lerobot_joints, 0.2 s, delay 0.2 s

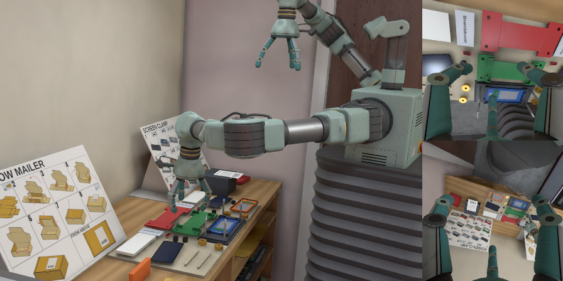R joints 132 9 -81 78 -106 143 113, 382 2 512, 0 0 -100, 0 100 0, 142, tips 0 -82 147, 71 41 147, -71 41 147. L joints 83 64 -90 100 -122 95 -31, 487 380 98, 7 -6 -100, 78 -62 10, 86, tips 0 56 147, 42 -24 147, -42 -24 147. Torso joints 412. Base. Camera -282 1517 577, 51 -84 -20, -85 -53 6
{"right_j1.pos": 132.2, "right_j2.pos": 9.2, "right_j3.pos": -81.4, "right_j4.pos": 77.9, "right_j5.pos": -106.3, "right_j6.pos": 143.2, "right_j7.pos": 113.3, "right_grip.pos": 100, "right_thumb_x.pos": 0.0, "right_thumb_y.pos": -81.8, "right_thumb_z.pos": 146.7, "right_index_x.pos": 70.7, "right_index_y.pos": 40.8, "right_index_z.pos": 146.7, "right_middle_x.pos": -70.7, "right_middle_y.pos": 40.8, "right_middle_z.pos": 146.7, "left_j1.pos": 83.1, "left_j2.pos": 64.1, "left_j3.pos": -89.6, "left_j4.pos": 100.1, "left_j5.pos": -122.2, "left_j6.pos": 94.9, "left_j7.pos": -31.3, "left_grip.pos": 61, "left_thumb_x.pos": 0.0, "left_thumb_y.pos": 56.1, "left_thumb_z.pos": 146.8, "left_index_x.pos": 42.1, "left_index_y.pos": -24.1, "left_index_z.pos": 146.8, "left_middle_x.pos": -42.0, "left_middle_y.pos": -24.2, "left_middle_z.pos": 146.8, "t1.pos": 411.6, "forward.pos": 0.0, "left.pos": 0.0, "turn_left.pos": 0.0}

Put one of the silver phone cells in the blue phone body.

{"right_j1.pos": 132.7, "right_j2.pos": 9.1, "right_j3.pos": -81.8, "right_j4.pos": 77.3, "right_j5.pos": -106.2, "right_j6.pos": 143.6, "right_j7.pos": 112.5, "right_grip.pos": 100, "right_thumb_x.pos": 0.0, "right_thumb_y.pos": -81.8, "right_thumb_z.pos": 146.7, "right_index_x.pos": 70.7, "right_index_y.pos": 40.8, "right_index_z.pos": 146.8, "right_middle_x.pos": -70.7, "right_middle_y.pos": 40.8, "right_middle_z.pos": 146.8, "left_j1.pos": 86.7, "left_j2.pos": 56.3, "left_j3.pos": -97.1, "left_j4.pos": 71.0, "left_j5.pos": -109.8, "left_j6.pos": 91.1, "left_j7.pos": -87.0, "left_grip.pos": 46, "left_thumb_x.pos": 0.0, "left_thumb_y.pos": 46.3, "left_thumb_z.pos": 145.8, "left_index_x.pos": 30.6, "left_index_y.pos": -17.4, "left_index_z.pos": 144.8, "left_middle_x.pos": -30.7, "left_middle_y.pos": -17.6, "left_middle_z.pos": 144.8, "t1.pos": 408.6, "forward.pos": 0.1, "left.pos": 0.1, "turn_left.pos": 0.0}
